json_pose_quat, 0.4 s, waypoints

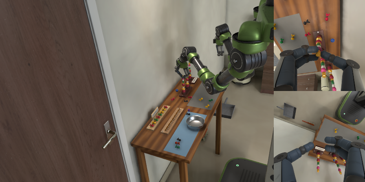R 422 -490 1028, 0 1 -100, -50 86 1, 25, tips 0 -21 129, 12 20 131, -12 20 130. L 598 -179 959, 0 -1 -100, 97 -24 0, 4, tips 0 11 129, 12 -10 130, -12 -9 130. Base. Camera -116 1335 1880, 52 -68 -51, -83 -53 -15
{"right": {"position": [0.422, -0.490, 1.028], "rotation": [0.001, -0.260, 0.966, 0.004], "gripper": 0.025, "thumb": [0.000, -0.021, 0.129], "index": [0.012, 0.020, 0.131], "middle": [-0.012, 0.020, 0.130]}, "left": {"position": [0.598, -0.179, 0.959], "rotation": [0.004, 0.787, 0.617, -0.002], "gripper": 0.004, "thumb": [0.000, 0.011, 0.129], "index": [0.012, -0.010, 0.130], "middle": [-0.012, -0.009, 0.130]}, "base": [0.000, 0.000, 0.000]}

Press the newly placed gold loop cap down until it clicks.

{"right": {"thumb": [0.000, -0.021, 0.130]}, "left": {"position": [0.597, -0.180, 0.962], "rotation": [0.002, 0.824, 0.567, -0.002], "gripper": 0.000, "thumb": [0.000, 0.010, 0.129], "index": [0.012, -0.009, 0.130], "middle": [-0.012, -0.008, 0.130]}}
